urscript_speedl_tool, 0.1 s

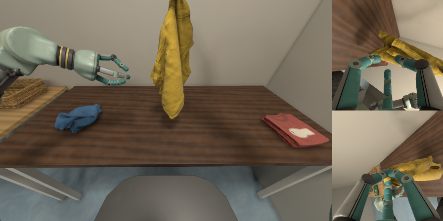R 45 -102 463, -45 57 68, 17 81 -57, 0, tips 0 -5 147, 5 4 148, -8 6 148. L -161 173 413, 77 48 42, 0 -65 76, 36, tips 0 27 147, 23 -13 146, -22 -13 146. Base. Head 0 40. Camera 1292, 0 65 76, 100 0 0

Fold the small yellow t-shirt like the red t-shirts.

speedl(in_tool([-0.006, 0.003, -0.003, -0.01, -0.12, -0.45]), a=5) # right
rq_move(160) # right
set_thumb([0.000, 0.000, 0.000]) # right
set_index([0.000, 0.000, 0.000]) # right
set_middle([0.000, 0.000, 0.000]) # right
speedl(in_tool([0.009, -0.011, 0.003, 0.00, -0.14, 0.60]), a=5) # left
rq_move(184) # left
set_thumb([0.000, 0.000, 0.000]) # left
set_index([0.000, 0.000, 0.000]) # left
set_middle([0.000, 0.000, 0.000]) # left
set_base([0.000, 0.000, 0.00])
set_head([0.00, 0.00])
